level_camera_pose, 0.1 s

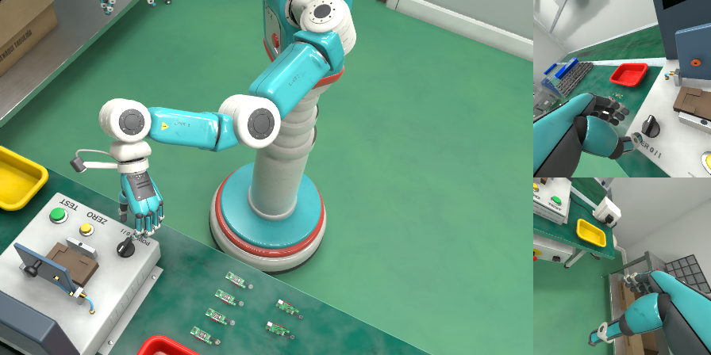R -175 554 726, 0 100 0, -94 0 -34, 63, tips 10 -8 81, 14 69 82, 3 70 83, -8 70 80, -19 69 68. L -132 671 360, -26 94 -21, -64 -1 77, 25, tips 10 -13 82, 14 -48 83, 3 -48 83, -8 -49 80, -18 -50 72. Camera 1535, 9 82 57, 99 -11 0
R456639431500600500406500466063t500500500i500500500m500500500r500500500l500500500 L467668340474594479436499577025t500500500i500500500m500500500r500500500l500500500

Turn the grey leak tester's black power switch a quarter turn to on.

L466672338
